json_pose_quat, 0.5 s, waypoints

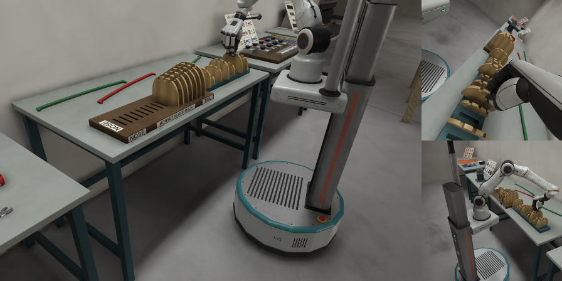R 511 -275 945, 0 0 -100, 23 97 0, 3, tips 21 55 176, 33 79 178, 9 79 177, -14 57 89, -30 56 81. Base. Camera 26 1444 1381, 28 -81 -51, -93 -36 6
{"arm": {"position": [0.511, -0.275, 0.945], "rotation": [0.001, -0.115, -0.993, -0.002], "gripper": 0.003, "thumb": [0.021, 0.055, 0.176], "index": [0.033, 0.079, 0.178], "middle": [0.009, 0.079, 0.177], "ring": [-0.014, 0.057, 0.089], "little": [-0.030, 0.056, 0.081]}, "base": [0.000, 0.000, 0.000]}

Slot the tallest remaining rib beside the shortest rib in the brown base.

{"arm": {"position": [0.512, -0.272, 1.018], "rotation": [0.001, -0.116, -0.993, -0.002], "gripper": 0.000, "thumb": [0.023, 0.069, 0.172], "index": [0.032, 0.071, 0.176], "middle": [0.009, 0.073, 0.175], "ring": [-0.014, 0.058, 0.083], "little": [-0.030, 0.058, 0.075]}}
